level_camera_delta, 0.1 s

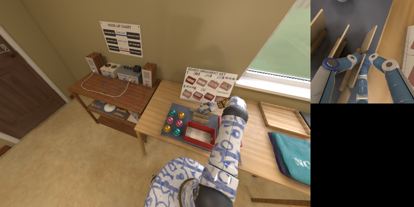R 386 709 544, -65 72 25, 36 0 93, 2, tips 0 -10 147, 6 5 147, -8 5 146. Base. Camera 760, 0 75 66, 100 0 0

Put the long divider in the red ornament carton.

R500488500500500500525t500528481i472482473m530482473 B500500500
